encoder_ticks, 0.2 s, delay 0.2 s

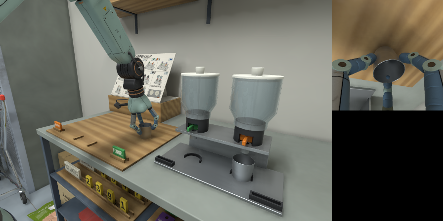R joints -2 26 109 -4 23 7, 517 18 54, 25 -1 -97, 97 -2 25, 49, tips 0 -31 147, 28 16 147, -29 17 146. Torso joints 276. Base. Camera 18 -429 311, 80 54 -26, 56 -83 0
2020,2347,3286,2008,2306,2123,49,0,-31,147,28,16,147,-29,17,146,276,0,0,2048

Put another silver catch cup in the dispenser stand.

2054,2279,3342,2041,2316,2061,34,0,-23,144,17,9,143,-18,11,143,276,0,0,2048
